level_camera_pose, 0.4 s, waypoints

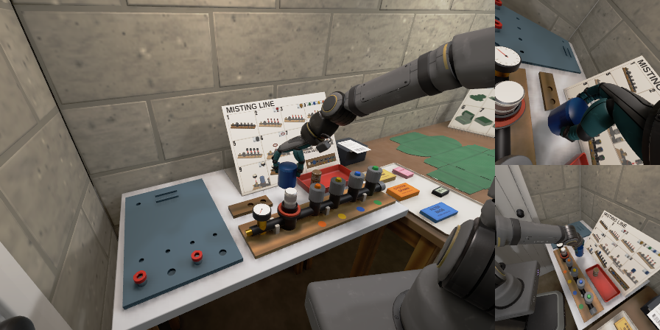R 107 339 551, 0 100 1, -87 0 49, 46, tips 13 11 104, 20 70 105, 5 69 105. Camera 1283, -1 50 87, 100 3 0
R527585388500600501413500549046t500500500i500500500m500500500

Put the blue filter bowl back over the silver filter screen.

R526568372500600500402500481031t502520496i499489499m500489498
